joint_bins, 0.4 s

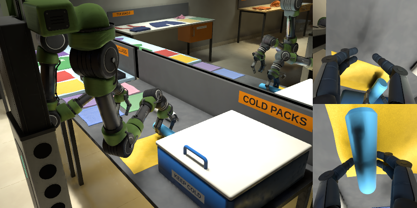R joints -31 7 101 -21 -73 -148, 512 -5 875, 0 0 -100, -100 1 0, 46, tips 0 -31 145, 12 32 147, -12 32 146. L joints -5 -20 135 -11 -77 -165, 385 218 927, 0 0 -100, 98 21 0, 34, tips 0 26 146, 12 -25 146, -12 -25 147. Torso joints 660. Base. Camera -263 -1050 1644, 52 74 -42, 81 -58 -4

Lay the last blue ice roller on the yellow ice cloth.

112 103 153 119 122 143 63 128 127 129 128 128 128 128 128 128 128 128 128 128 128 128 69 128 128 128 128 128 128 128 128 128 128 128 128 128
